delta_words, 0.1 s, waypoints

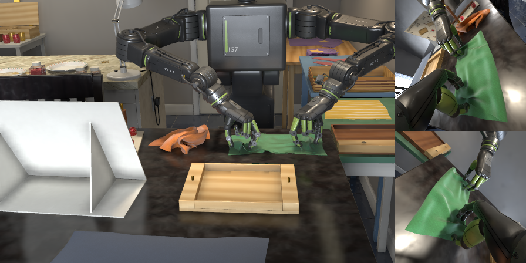R 106 552 1354, -1 99 -12, 97 -2 -22, 41, tips 15 19 124, 24 75 126, 7 75 125, -10 40 66, -21 40 59. L 302 550 1344, -1 99 -14, 96 5 28, 42, tips 15 -18 124, 24 -75 125, 6 -75 125, -10 -41 66, -22 -40 58. Base. Camera 1482, -2 35 94, 100 4 0

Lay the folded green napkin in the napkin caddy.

R right 0 tipaway 1 open 1t500500500i500501499m500500500r500500499l500499500 L right 1 down 1 tipaway 1 open 1t500500500i500500500m500500500r500500500l500500500 B500499500
